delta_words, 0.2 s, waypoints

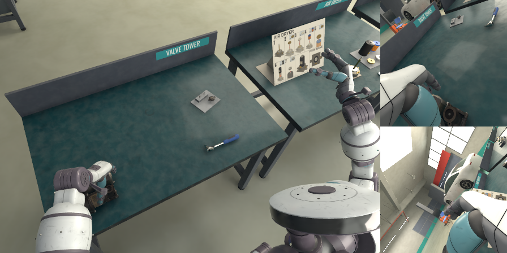R 570 688 842, -78 -10 62, 63 -4 78, 119, tips 21 -14 152, 30 130 154, 6 130 155. L -287 1028 432, 2 99 -11, -19 -10 -98, 84, tips 22 13 152, 21 -129 153, 8 -54 93. Base. Camera 1134, 4 81 58, 100 -5 0

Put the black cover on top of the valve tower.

L right 2 up 2 away 3 tipaway 0 open 1t500501500i500504501m500500500 B500500500
